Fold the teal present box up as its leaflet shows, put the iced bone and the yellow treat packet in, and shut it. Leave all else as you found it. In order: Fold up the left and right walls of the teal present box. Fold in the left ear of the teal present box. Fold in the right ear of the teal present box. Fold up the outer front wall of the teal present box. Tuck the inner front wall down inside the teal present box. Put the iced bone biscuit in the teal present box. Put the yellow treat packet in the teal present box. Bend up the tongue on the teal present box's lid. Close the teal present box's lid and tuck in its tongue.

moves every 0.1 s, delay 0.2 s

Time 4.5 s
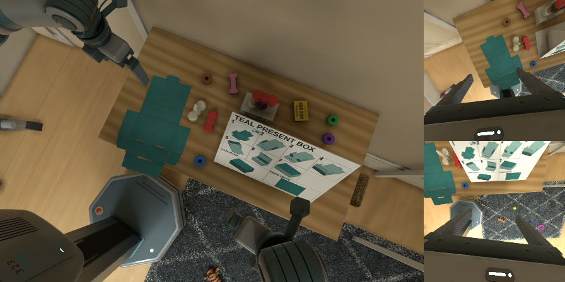C582 R524651217500600500582500443128e539622142 L436664324500600500582500443128e361630338

hold
hold
hold
hold
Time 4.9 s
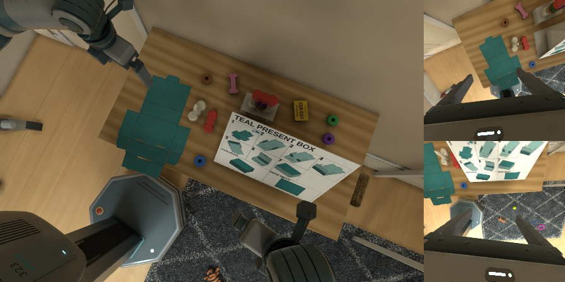C582 R525651217500600500582500443128e539622142 L437664324500600500582500443128e363630338

hold
hold
hold
hold
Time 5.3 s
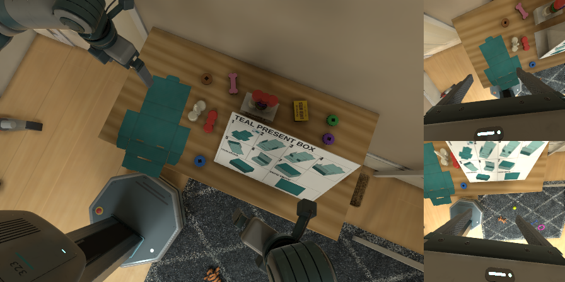C582 R526651217500600500582500443128e539622142 L438664324500600500582500443128e363630338

hold
hold
R492518512500498500487e502497510 L494515496500498500487e479499505
R481534525500497500474e504500520 L485528493500497500474e467496507
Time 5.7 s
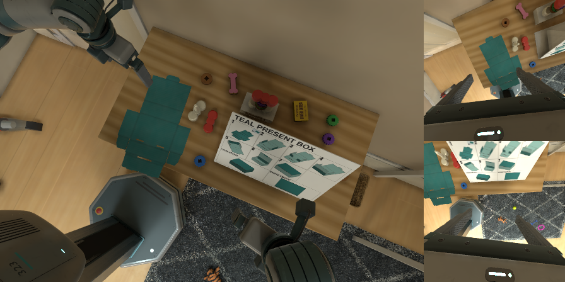C582 R525651217500600500582500443128e539622142 L437664324500600500582500443128e363630338

R472547536500495500500 L478539491500496500500e456494509
R469551540500495500488e506512538 L475543491500495500488e457493506
R469552539500495501500e505515540 L475544490499495500500e459501506
R470552539501495501487 L477543489499495500487e462513504
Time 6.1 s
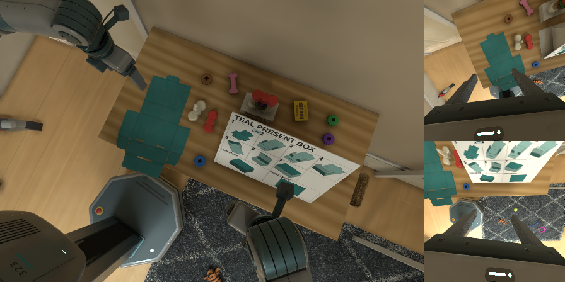C582 R519661225500600500584499446090e540623147 L432673322500600501584500446090e357628340

R470553538501495501500 L476544489499495500500e466521502
R470552539501495500487 L476543489499495501487
R469552539501495500500 L476543490500494500500
R469552539501495500487 L475544490499494500487
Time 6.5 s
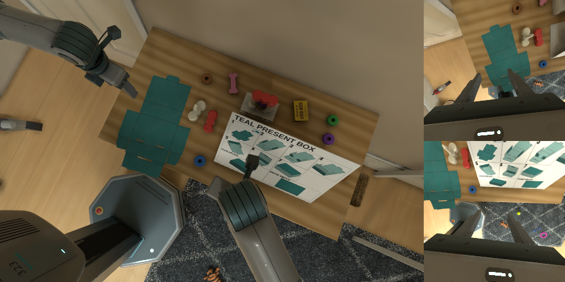C582 R508678238500600499587500451065e541629160 L423687318500600501587500451064e347631341

R469551539501494501500 L476544489500495500500
R469551539501494501487 L476543489500495500487
R469551539501495500500 L476543489500495500500
R469552538500495500488 L476543489499495501488
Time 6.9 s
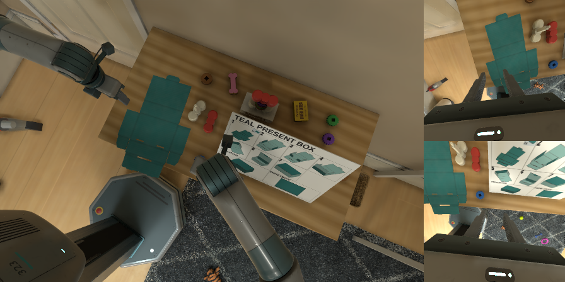C582 R498695251500600499590500457039e541638175 L415701315500600500590500457038e338640341

R469552539500495500500 L475543489499495501500
R469552539501495500487 L476543489500495500487
R469552539501495500500 L475543490500495500500
R469552539501495500487 L476544489500495500487e466519491
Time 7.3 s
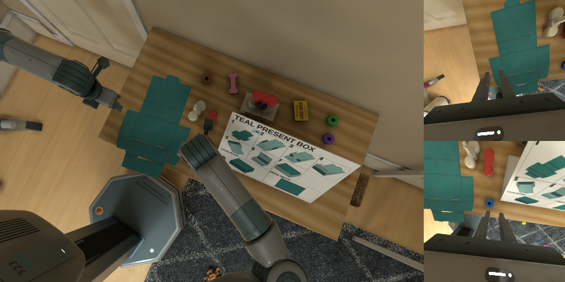C582 R487712264500600499593500462014e536648191 L406715311500600500593500462013e330648339

R469552539501494500500 L476543490500495500500
R471549537501495500500 L477541490500495500500
R480536526501496500500 L484529493
R490519514 L492516496
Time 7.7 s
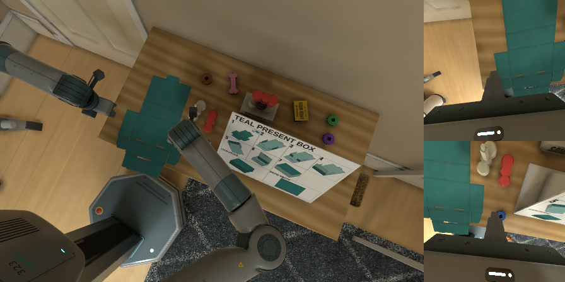C582 R476728277500600499595500468000e528659206 L398729308500600500595500468000e322655337

R498507505
L501502499
hold
hold
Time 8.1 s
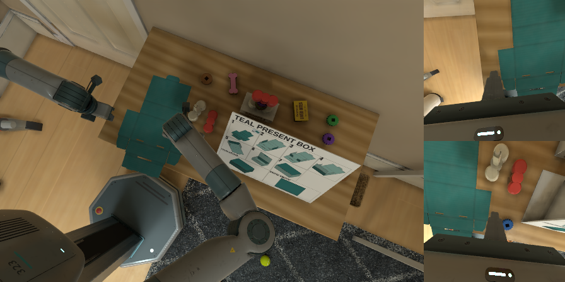C582 R472735282500600500595500470000e523664213 L394735306500600500595500470000e318659335

hold
hold
R503503501 L503503501
hold
hold
